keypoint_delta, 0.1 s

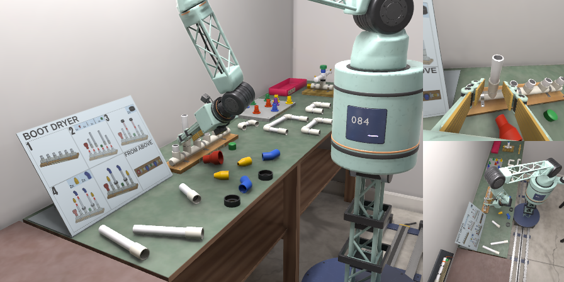R -117 544 1543, -55 58 60, 75 1 67, 55. Base. Camera 650, -2 34 94, 100 6 0

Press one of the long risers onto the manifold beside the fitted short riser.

R500500500503500503497500497 B500500500
